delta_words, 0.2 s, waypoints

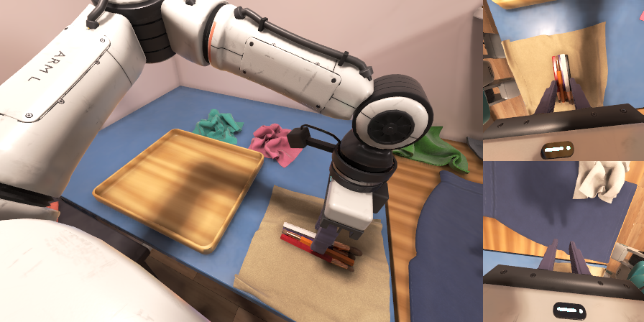R 400 289 146, 0 100 0, -42 0 -91, 30. L 150 359 186, 0 100 0, 42 0 91, 34. Base. Head 32 42. Camera 398, 0 67 74, 100 0 0

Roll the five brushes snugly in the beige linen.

R left 17 down 6 away 12 close 3 L left 3 up 12 away 10 tipaway 0 close 3 B500500500 E501500
